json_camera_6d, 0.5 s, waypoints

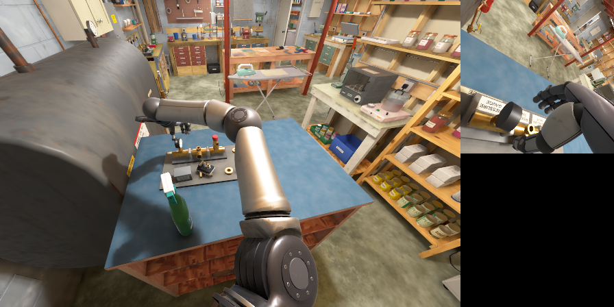R -216 -75 687, 0 73 69, 31 -65 69, 57, tips 11 4 104, 18 74 106, 3 73 105, -11 74 102. Base. Head -57 43. Camera 576, 0 -73 -69
{"arm": {"position": [-0.216, -0.075, 0.687], "rotation": [-0.952, -0.214, 0.220, 0.306, -0.653, 0.692], "gripper": 0.057, "thumb": [0.011, 0.004, 0.104], "index": [0.018, 0.074, 0.106], "middle": [0.003, 0.073, 0.105], "ring": [-0.011, 0.074, 0.102]}, "base": [0.000, 0.000, 0.000], "head": [-1.002, 0.754]}

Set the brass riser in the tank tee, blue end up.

{"arm": {"position": [-0.015, -0.034, 0.661], "rotation": [-0.999, -0.029, 0.026, 0.039, -0.687, 0.725], "gripper": 0.056, "thumb": [0.012, 0.005, 0.105], "index": [0.019, 0.075, 0.105], "middle": [0.003, 0.074, 0.105], "ring": [-0.011, 0.074, 0.102]}, "base": [0.000, 0.000, 0.000], "head": [-1.000, 0.754]}
